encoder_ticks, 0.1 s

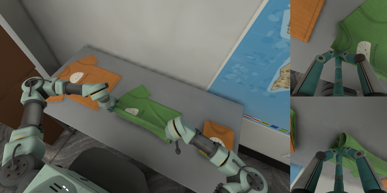R joints 83 42 -87 121 -142 108 134, 470 -171 93, 23 0 -97, 0 100 0, 3, tips 0 -5 148, 9 7 147, -9 7 146. L joints 81 49 -84 122 -142 107 9, 469 215 92, 22 0 -98, 85 -50 19, 3, tips 0 10 147, 7 -5 148, -8 -5 146. Torso joints 269. Base. Camera 160 -128 888, 49 21 -85, 43 -90 3
2993,2527,1061,3427,427,3272,3577,3,0,-5,148,9,7,147,-9,7,146,2974,2600,1088,3431,435,3270,2146,3,0,10,147,7,-5,148,-8,-5,146,269,0,0,2048

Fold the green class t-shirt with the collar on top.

2985,2527,1055,3426,421,3263,3581,28,0,21,130,-19,-11,123,20,-11,123,2964,2601,1086,3431,428,3264,2150,28,0,-15,131,-24,14,121,20,11,124,275,0,0,2048
